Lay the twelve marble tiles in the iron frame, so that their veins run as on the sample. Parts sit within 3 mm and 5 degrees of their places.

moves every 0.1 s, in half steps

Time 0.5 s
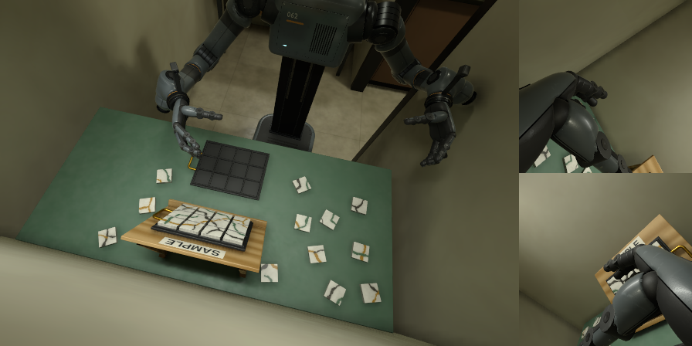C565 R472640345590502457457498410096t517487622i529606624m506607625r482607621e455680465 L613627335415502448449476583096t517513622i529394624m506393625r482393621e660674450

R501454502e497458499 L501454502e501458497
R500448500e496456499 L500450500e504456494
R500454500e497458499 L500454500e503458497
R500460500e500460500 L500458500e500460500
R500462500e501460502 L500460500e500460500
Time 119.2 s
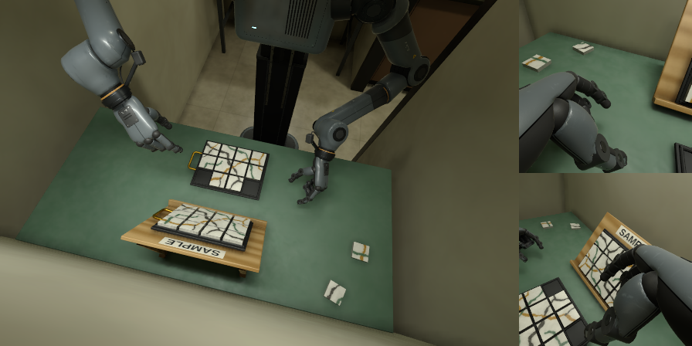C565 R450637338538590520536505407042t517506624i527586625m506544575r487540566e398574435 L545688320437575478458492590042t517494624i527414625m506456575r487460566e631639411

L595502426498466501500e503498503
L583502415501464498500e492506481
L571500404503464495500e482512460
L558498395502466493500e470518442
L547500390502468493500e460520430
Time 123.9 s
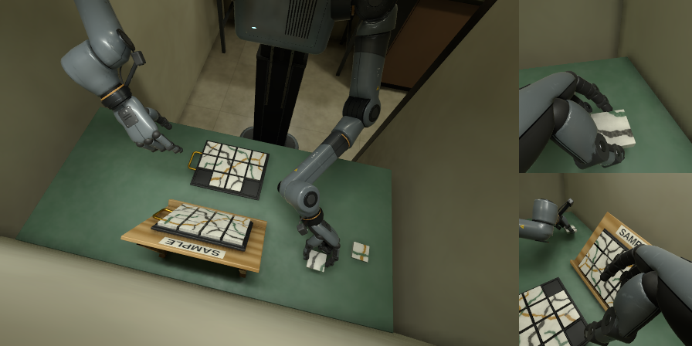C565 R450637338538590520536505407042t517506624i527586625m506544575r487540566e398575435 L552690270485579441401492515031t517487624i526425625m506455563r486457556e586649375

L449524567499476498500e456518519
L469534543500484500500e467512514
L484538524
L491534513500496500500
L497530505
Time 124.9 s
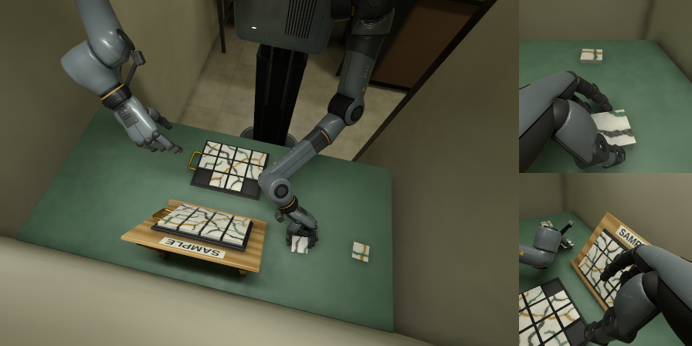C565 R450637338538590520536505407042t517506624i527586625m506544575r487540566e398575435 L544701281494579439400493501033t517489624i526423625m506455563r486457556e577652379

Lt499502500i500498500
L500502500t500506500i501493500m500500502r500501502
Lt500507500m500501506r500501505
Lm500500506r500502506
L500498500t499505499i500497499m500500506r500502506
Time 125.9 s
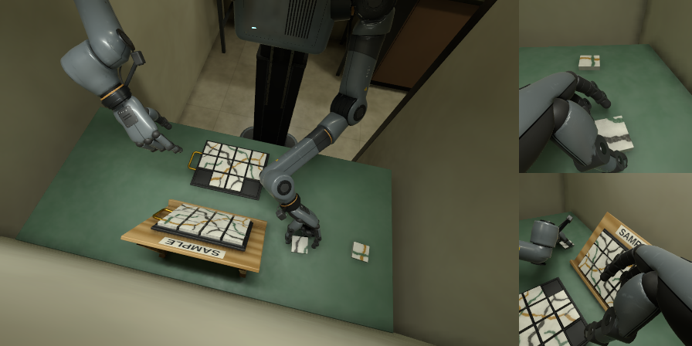C565 R450637338538590520536505407042t517506624i527586625m506544575r487540566e398575435 L544697281491579440400493506044t517495623i527414625m506456574r487460566e581652380

L512492498501548502500e580500518
L518494497500566500500t500499500e604490521
L519498494500578500500e615478522
L519500494501584502500e613464516
L519500492501586502500e606450504
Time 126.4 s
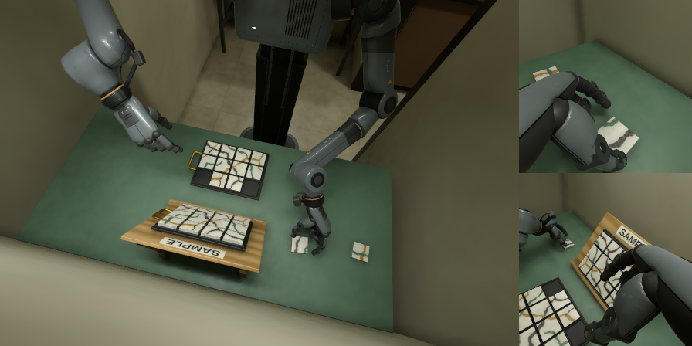C565 R450637338538590520536505407042t517506624i527586625m506544575r487540566e398574435 L547695281458580457422493563043t517494623i527414625m506456575r487460566e607648385

L516502489501586502500e592434485
L513502488502584501500e577420464
L513498488501576502500e557410447
L513496488501564502500
L512494490501546502500
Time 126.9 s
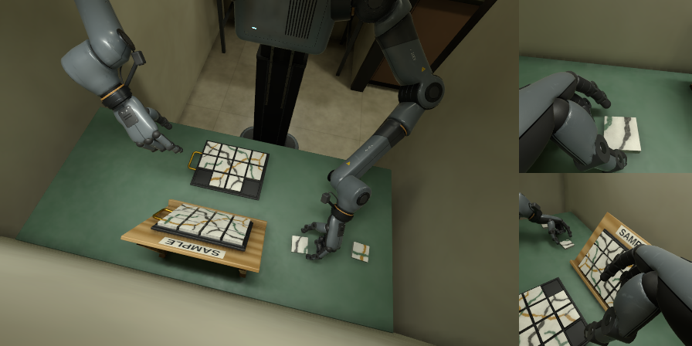C565 R450637338538590520536505407042t517506624i527586625m506544575r487540566e398575435 L549695280439580496484493598043t517494623i527414625m506456575r487460567e625627375

L510494491500530500500
L505496496500520500500
L503496497500510500500
L504498499500504500500
hold
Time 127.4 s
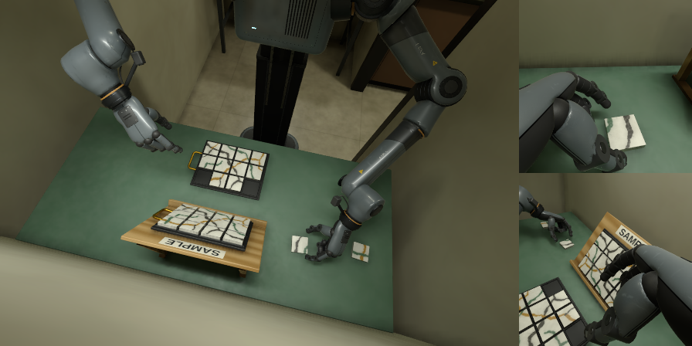C565 R450637338538590520536505407042t517506624i527586625m506544575r487540566e398575435 L550694279439579506501493600043t517494623i527414625m506456575r487460567e625616367

L500500500
hold
hold
hold
L486512502500502500500
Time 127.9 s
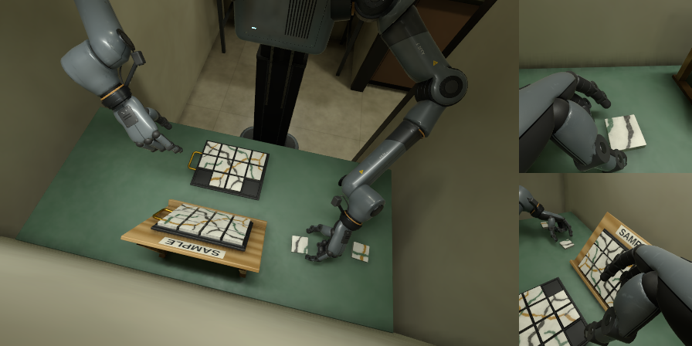C565 R450637338538590520536505407042t517506624i527586625m506544575r487540566e398575435 L550695279440579506501493600043t517494623i527414625m506456575r487460567e625616367

L471524502500504500500t500498500i500501499
L470528503t500497501i500502500
L480524502t500492500i499507500m500500498r500500498
L490516503t500496500i500504500m500500501r500500501
L498510501t500493500i499505500m500500501r500500501
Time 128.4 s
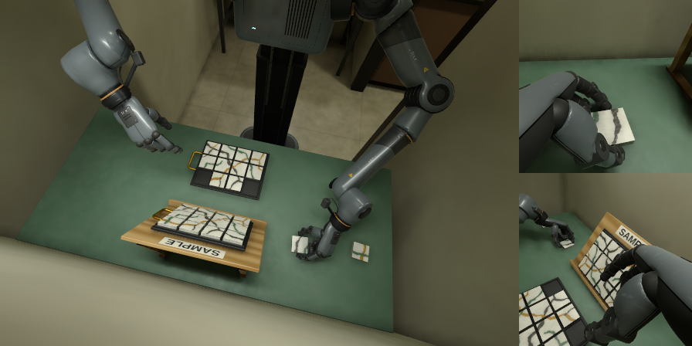C565 R450637338538590520536505407042t517506624i527586625m506544575r487540566e398575435 L544701279440579507503493600034t517488624i527419625m506456575r487460566e621621366

L502504499500500500500t500498500i499505500m500500501r500500501
hold
Lt499498500i500499500
Lt500496500i500505500m500500499r500500499
Lt500489499i499510498m500500497r500500497
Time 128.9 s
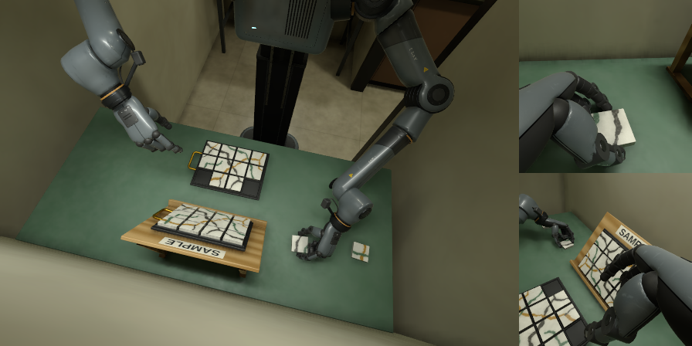C565 R450637338538590520536505407042t517506624i527586625m506544575r487540566e398575435 L545701279440579508503493600032t517487624i526422625m506456575r487460566e620621366

Lt501484498i499516497
Lm500500497r500500497
L500502500t501482497i499516497m500500497r500500497
Lt500483498m500500497r500500497
Lm500500497r500500497
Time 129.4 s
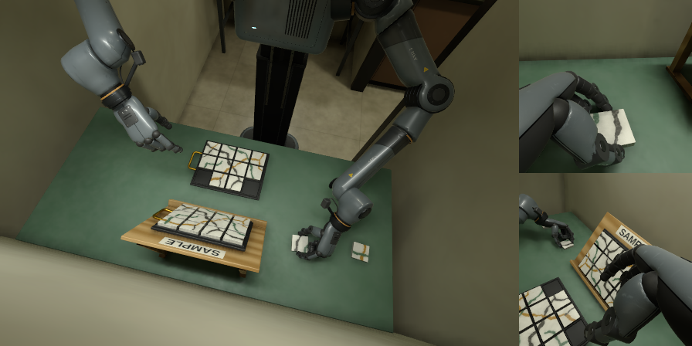C565 R450637338538590520536505407042t517506624i527586625m506544575r487540566e398575435 L544701279440579508503492600030t517487624i526424625m506456570r487460561e620621366

L502498499m500500497r500500497
L502486499
L502474501t502485498i499514497m500500497r500499497
L502464512500496500500m500500497
L503464530500490500500t504487499i499513498m500500497
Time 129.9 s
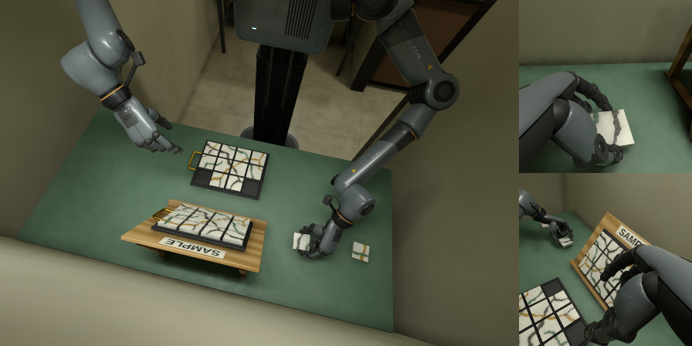C565 R450637338538590520536505407042t517506624i527586625m506544575r487540566e398575435 L545695281440580506501492600030t515486623i526424625m506456565r487459557e623620368

L506466555501482502500i499512498m500499498r500499499
L506468577501472504500r500498499
L504474603499460504500e532558614
L497482622499448502500e514572631
L480488629497438503500e478590636
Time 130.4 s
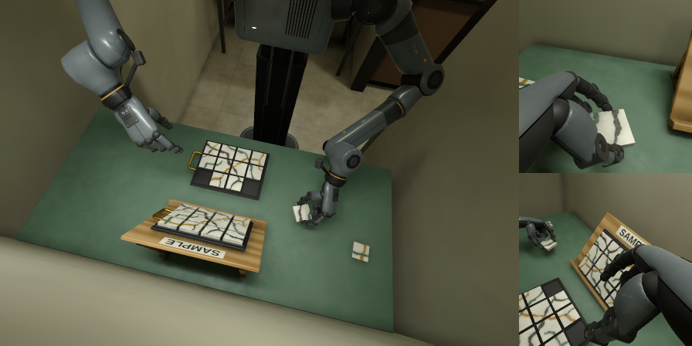C565 R450637338538590520536505407042t517506624i527586625m506544575r487540566e398575435 L546689306440578484465492593030t516486624i526424625m506455564r486457556e632633394

L461494627497430503500e438602627
L433498612499422502500e389608596
L405498595500420500500e342604560
L383498568501424498500e310586519
L370498541501430498500e297556490
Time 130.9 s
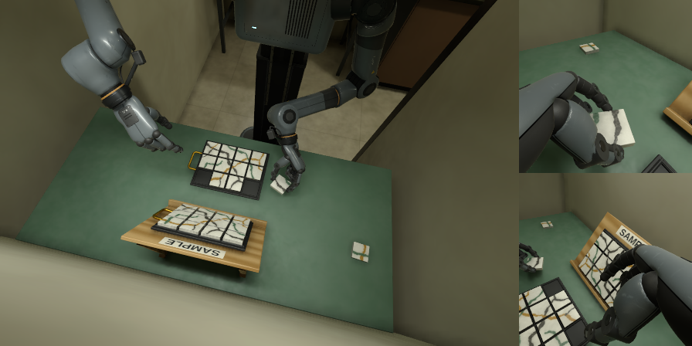C565 R450637338538590520536505407042t517506624i527586625m506544575r487540566e398575435 L526689329465578448412493548031t516486624i526424625m506455564r486457556e600659416

L379502520504444499500e315524474
L395506506504458499500e347500469
L423508500502470499500e393488463
L445506498502480499500e432486460
L466508498502488499500e461488468
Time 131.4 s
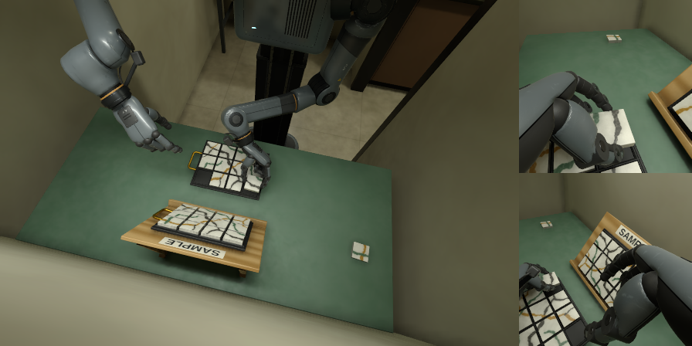C565 R450637338538590520536505407042t517506624i527586625m506544575r487540566e398574435 L505691330485579441402493516031t516486624i526424625m506455564r486457556e564660407

L479508498500492500500e479492477
hold
hold
hold
hold
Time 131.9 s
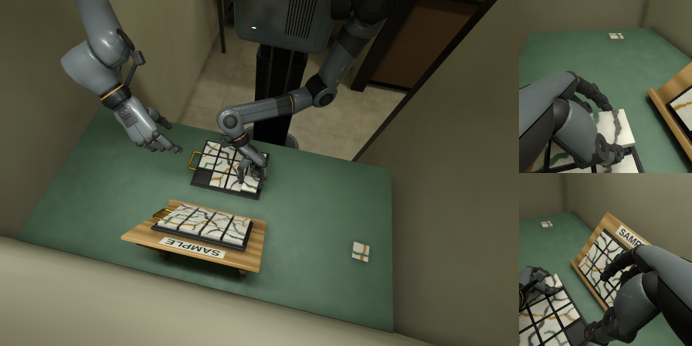C565 R450637338538590520536505407042t517506624i527586625m506544575r487540566e398575435 L503692330486579440401493514031t516486624i526424625m506455564r486457556e561659404

L500516500516498504500t504486499i499513498e498496486
L500530500531494505500e497492470
L501524498531496505500e500492465
L502510493523498506500t502490499i499510499e505494469
L505504490t500497500i500504500e509496474
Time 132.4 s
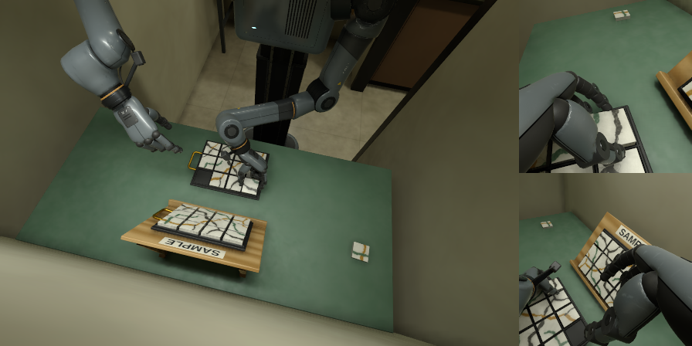C565 R450637338538590520536505407042t517506624i527586625m506544575r487540566e398574435 L503696330483589457401486509031t518486624i526423625m506455564r486457556e562657397

L507502489504500499500t499501500i500499500e509498481
L507502494t499501500e505498490
Lt500501500i500498500
Lt500501500i500497500
Lt500504500i500494500m500500502r500501502
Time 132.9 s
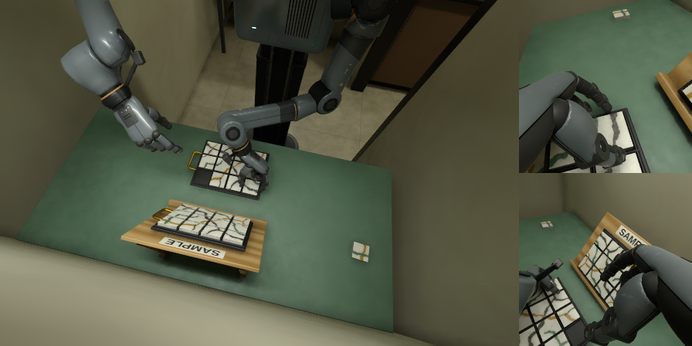C565 R450637338538590520536505407042t517506624i527586625m506544575r487540566e398574435 L504696329484589458401486509036t517490624i527420625m506455564r486457556e563657395

Lt500505500i501494500m500501505r500502505
Lm500502507r500503506
L498498499t499505500i500497500m500501507r500502507
L498486499499500490500t499505499m500500506r500501505
L502472501497502482500t499501500r500500504
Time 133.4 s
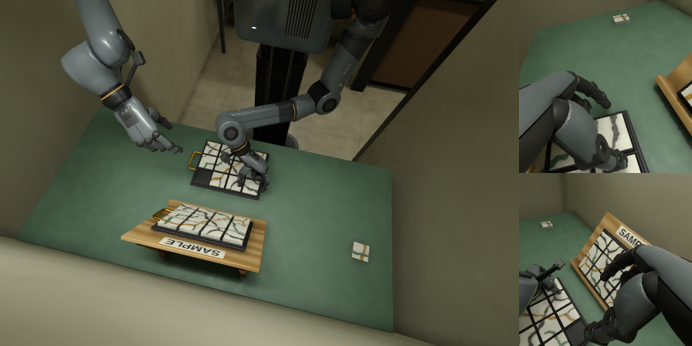C565 R450637338538590520536505407042t517506624i527586625m506544575r487540566e398575435 L504695328488590458401491509044t517496624i527414625m506456573r487460565e562656394

L521472508496502487500t500499500m500500502e503506518
L548478515497500497500t500498500m500500501e527518542
L579484520494500502500t500498500e562524548
L602488522492500502500e591522546
L616492518490500501500e607514543
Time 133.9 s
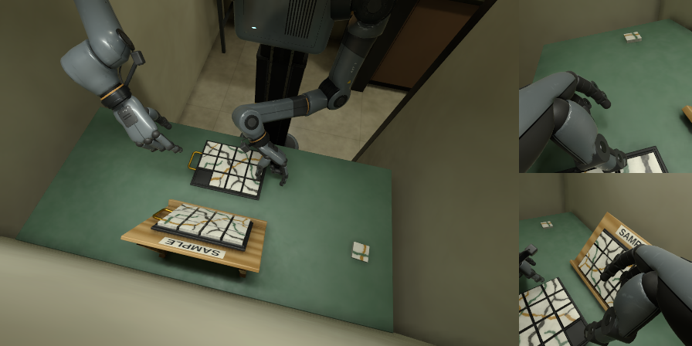C565 R450637338538590520536505407042t517506624i527586625m506544575r487540566e398575435 L523689333489588453401493510042t517494624i527414625m506456574r487460566e574660403

L622494511488500502500e605506558
L623496499487500504500e582500586
L621498487485500505500e556494604
L619500473484500503500e550488583
L619502458484500501500e561482544
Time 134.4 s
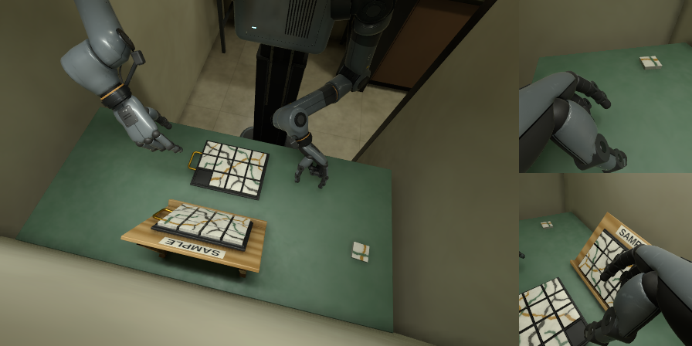C565 R450637338538590520536505407042t517506624i527586625m506544575r487540566e398574435 L556688329486580442401492512042t517494624i527414625m506456574r487460566e595660424

L612504442486500502500e564480510
L604504427490500501500e555482490
L592504416494502500500e541486471
L583502406e532490453
L574500399502504499500e520492435
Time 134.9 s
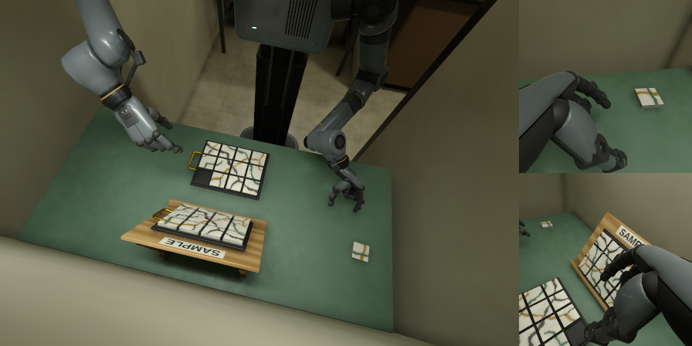C565 R450637338538590520536505407042t517506624i527586625m506544575r487540566e398574435 L582688307485576437401492515042t516494624i527414625m506456574r487460566e609655420

L566500393506504498500e513492423
L554502394508504498500e505490417
L544504401508506498500e499488419
L530512424506506498500e496488439
L518522449502504499500e496492459
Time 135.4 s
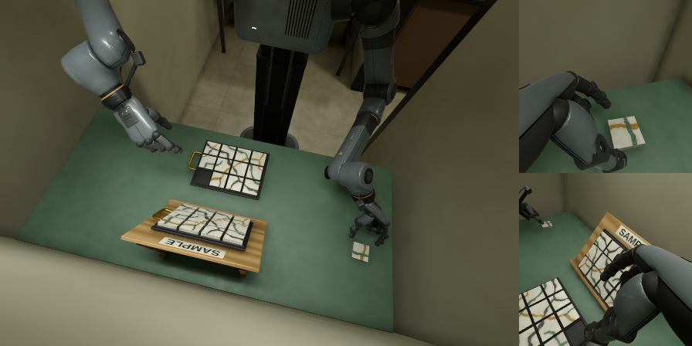C565 R450637338538590520536505407042t517506624i527586625m506544575r487540566e398574435 L595690283483580442402493519042t517494624i527414625m506456575r487460566e610653400

L508528472500504500500
L503528489498502501500
L499516498
L498506501
hold
hold
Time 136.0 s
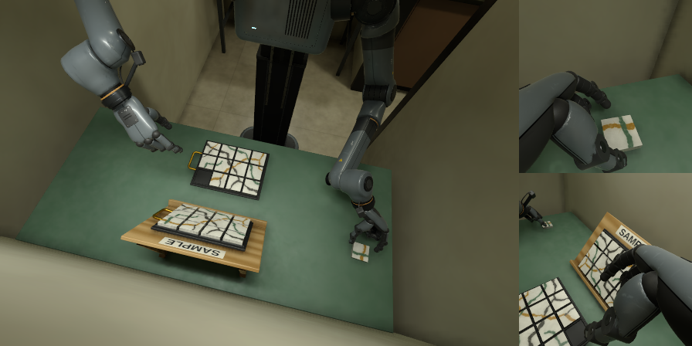C565 R450637338538590520536505407042t517506624i527586625m506544575r487540566e398575435 L595695280482579442402493521042t517494624i527414625m506456575r487460566e609652398

L497514490
L494526481500498500500t500499500i500502500
L494528479i500501500
L496524487t501495500i500506500m500500499r500500499
L496518495t500497500i500503500m500500501r500500501
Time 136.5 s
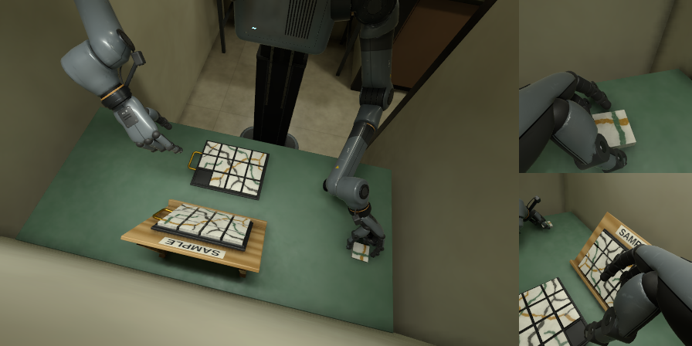C565 R450637338538590520536505407042t517506624i527586625m506544575r487540566e398575435 L594700276482579442402492520040t517493624i527416625m506456574r487460566e606653394

L500510500t500493500i500504500
Lt500492500i500505500m500500501r500500501
hold
L502504499t499499500m500500499r500500499
Lt499495500i499508499m500500497r500500497
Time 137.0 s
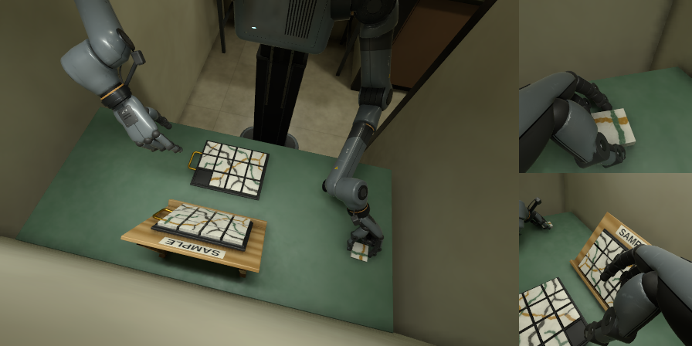C565 R450637338538590520536505407042t517506624i527586625m506544575r487540566e398575435 L594701276482579442402492520032t518487624i526422625m506456575r487460567e605653394

Lt500488499i499513498
Lm500500497r500500497
L500502500t500482497i499515497m500500497r500500497
L502488499t500481497i499515497m500500497r500500497
L501474502i499516497m500500497r500500497
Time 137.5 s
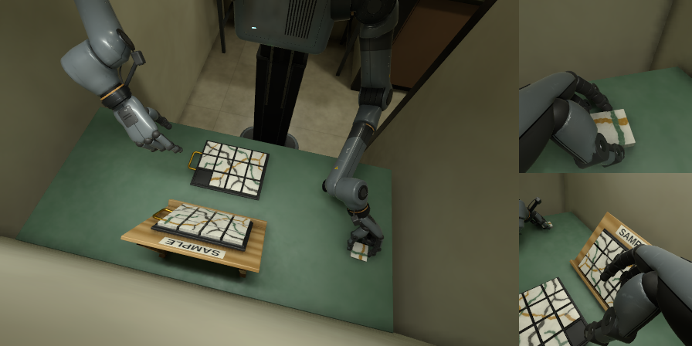C565 R450637338538590520536505407042t517506624i527586625m506544575r487540566e398575435 L594700276482579442402492520029t516486624i526424625m506456570r487460562e606653394

L494464514499504498500t503485498m500500497r500500497
L484462532500510500500t504486498i499514497m500500497e525496528
L474464552498516501500t504488499i499513498m500500497r500499497e533496547
L462470570498520501500t503489499i499512498m500500497e533498563
L450476586497526503500i499511498e535496575
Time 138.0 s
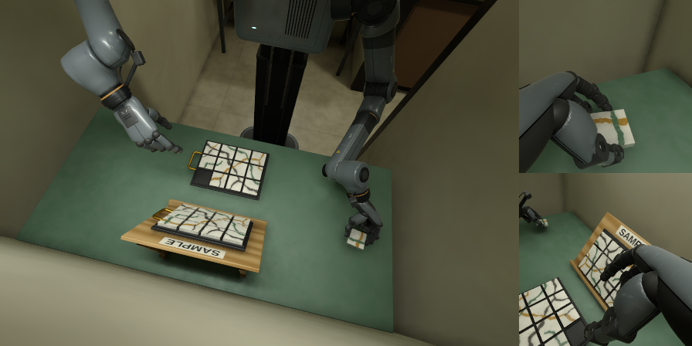C565 R450637338538590520536505407042t517506624i527586625m506544575r487540566e398574435 L588691287476579444405493530030t516486624i526424625m506456565r487459558e612652404

L439478596497532503500m500499498r500499499e537490583
L427486599497536503500t503489499e534486580
L420494595497538503500e527484571
L414498588497538503500e522484558
L408500582497538503500e517484543
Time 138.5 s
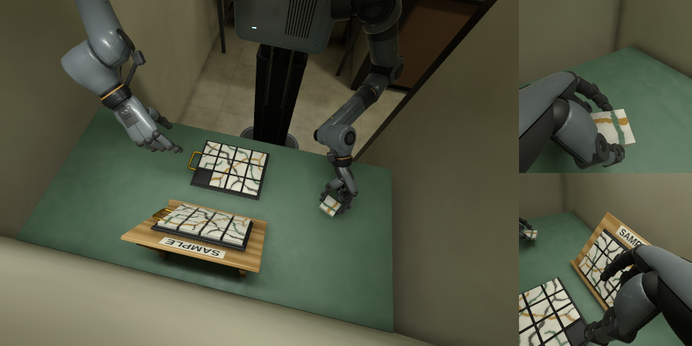C565 R450637338538590520536505407042t517506624i527586625m506544575r487540566e398575435 L568688312457577452420493559031t517487624i526424625m506455564r487458557e620649424

L401500575499540502500e512488528
L397500568499540502500e506496513
L392500559501538502500t502488499i499512498r500499499e497504497
L388500552501538502500e488510481
L383498541501538502500e480516466
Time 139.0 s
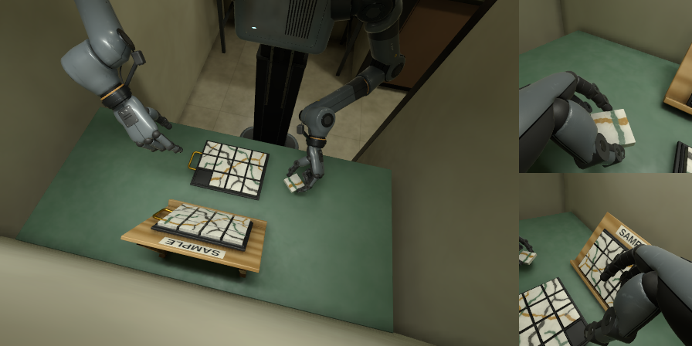C565 R450637338538590520536505407042t517506624i527586625m506544575r487540566e398575435 L539688331442576469446492584031t517487624i526424625m506455564r486457556e620649426

L379500536500538500500e472522454
L379500528501538498500e461524445
L377500520501536498500e450526438
L374498512501536498500e441524430
L373498509501534498500e433520424
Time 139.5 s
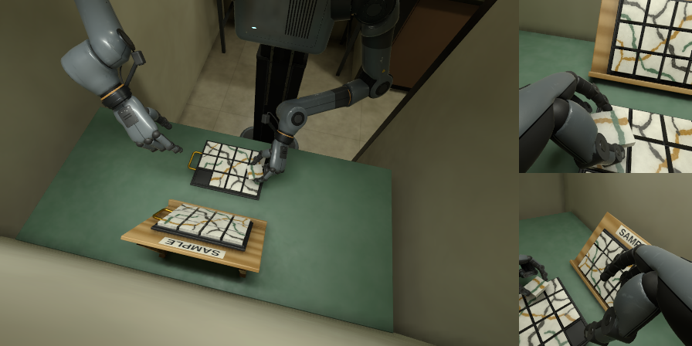C565 R450637338538591520536505407042t517506624i527586625m506544575r487540566e398575435 L505689338437577491477493597031t517487624i526424625m506455564r486457556e608655411

L373502502501534498500e425514422
L375506495501532498500e419508424
L383506491499530498500e418500428
L395506490499526498500e423494437
L413506488499520498500e433490449
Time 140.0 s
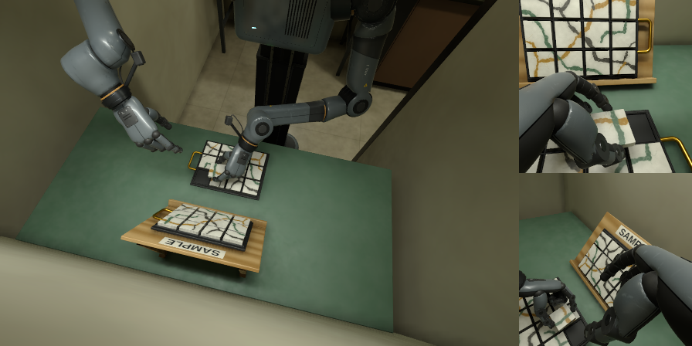C565 R450637338538590520536505407042t517506624i527586625m506544575r487540566e398575435 L472690338439579509505493600031t517487624i526424625m506455564r486457556e587657392

L432506489499514498500
L455508490500510500500
L474508495500506500500
L489504497
hold
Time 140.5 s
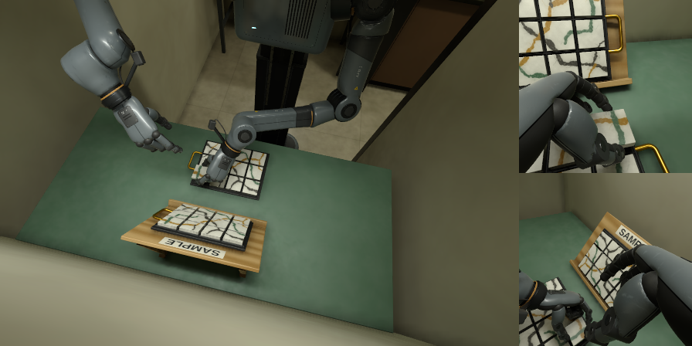C565 R450637338538590520536505407042t517506624i527586625m506544575r487540566e398574435 L461692337441580514513493599031t517487624i526424625m506455564r486457556e578655386

hold
hold
L502512501504498484500
L501522502505496469500
L496518501505498469500
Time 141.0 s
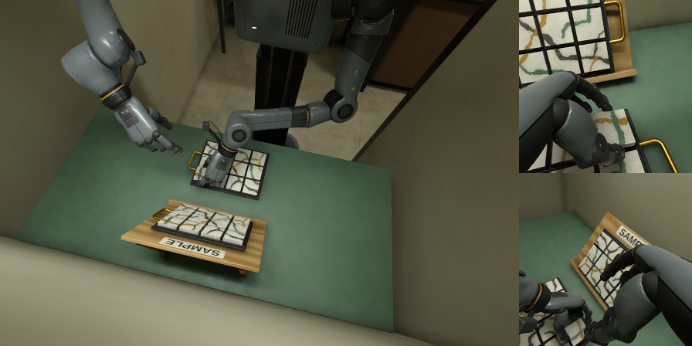C565 R450637338538590520536505407042t517506624i527586625m506544575r487540566e398575435 L461695337452587515510488599031t517487624i526424625m506455564r486457556e574654384

L493508498506500477500t502490499i499509498
L493502496504500486500t501497500i500503500
L492500494t500501500i500499500
Lt500501500i500499500
Lt500501500i500498500
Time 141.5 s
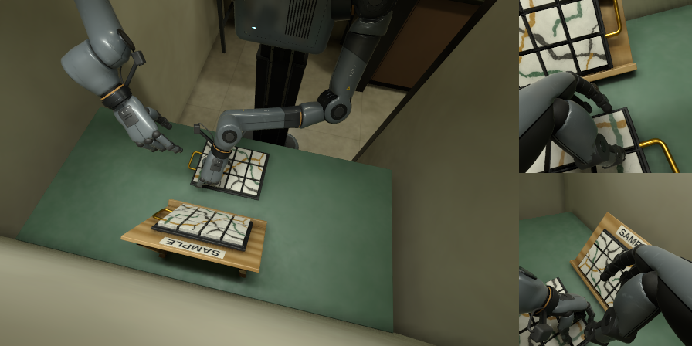C565 R450637338538590520536505407042t517506624i527586625m506544575r487540566e398575435 L460696336460590518509485598033t517488624i526423625m506455564r486457556e568652382

Lt500502500i500496500m500500501r500501501
Lt500505500i501493500m500501505r500501505
Lt500504500m500500506r500502507
Lt500502500m500500506r500502508
Lm500500506r500501505
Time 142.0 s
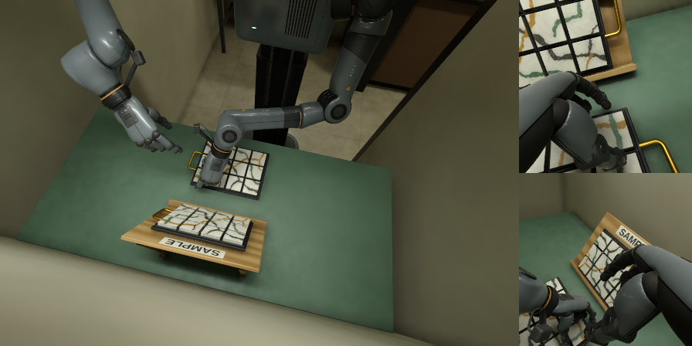C565 R450637338538590520536505407042t517506624i527586625m506544575r487540566e398575435 L460696336460590517509485598040t517492624i527416625m506456570r487460564e568652382

Lm500501505r500500503
Lr500500502
hold
hold
L501482502489500503500t500501500i500498500
L503468503481502508500e521502500
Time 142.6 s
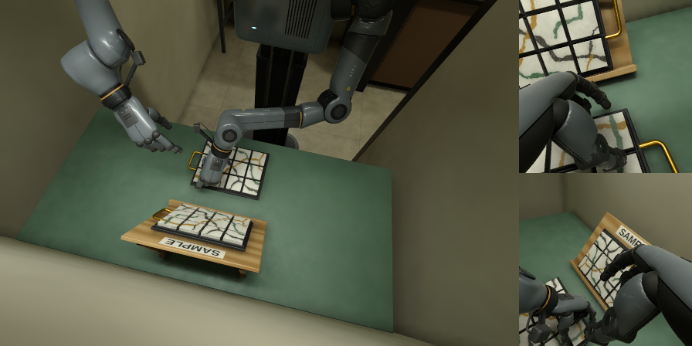C565 R450637338538590520536505407042t517506624i527586625m506544575r487540566e398575435 L460695336459590514509488599040t517492624i527415625m506457574r487460567e568653382

L511466501488502508500e527502498
L522468498497500509500t500501500e532504501
L545456489503496518500e557508508
L566442484506494527500e582508515
L582428482506492527500e592504521
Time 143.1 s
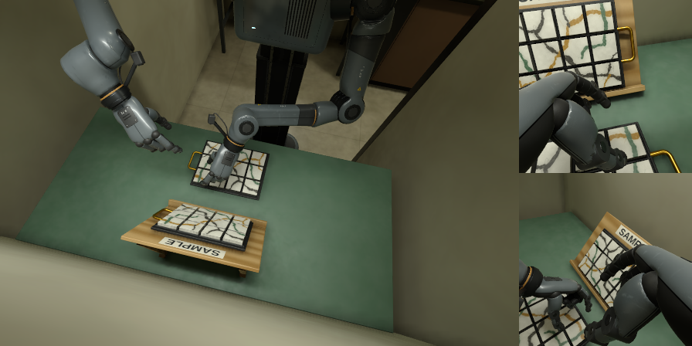C565 R450637338538590520536505407042t517506624i527586625m506544575r487540566e398575435 L469683334446584510509493599042t517494624i527414625m506457574r487460567e582654384

L587418482506494525500e587496520
L587412482503494518500e579488512
L584412481502494508500e567482501
L584412479501492498500e555476490
L582412480500492492500e547472482
